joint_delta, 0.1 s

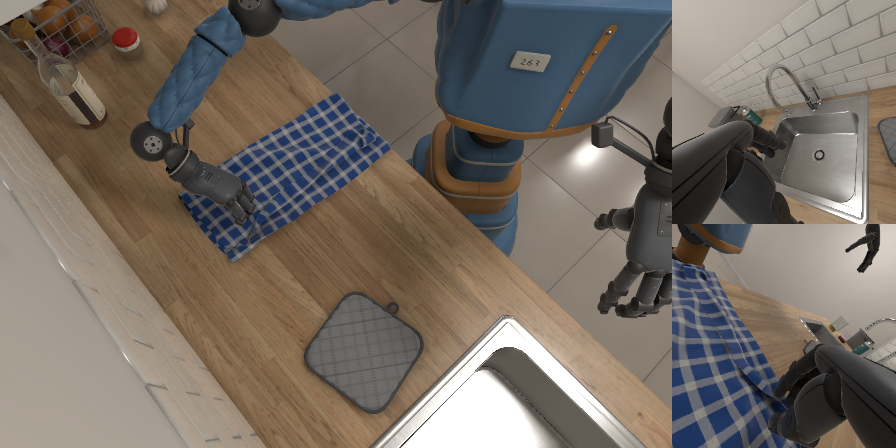R joints 60 80 -81 49 147 -82 -119, 377 -613 62, 13 12 -98, 29 94 16, 18, tips 16 30 124, 25 64 125, 6 64 125, -14 64 121. L joints 102 5 -71 78 59 -98 66, 563 -27 365, 1 0 -100, -100 0 -1, 96, tips 17 13 122, 29 -105 124, 6 -107 125, -18 -107 121. Torso joints 449. Camera 784 -379 990, -38 -2 -92, -6 100 0

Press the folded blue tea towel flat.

R513458508426464415421501t500500500i500501500m500500500r500500500 Lt500500500i500498500m500500500r500501500
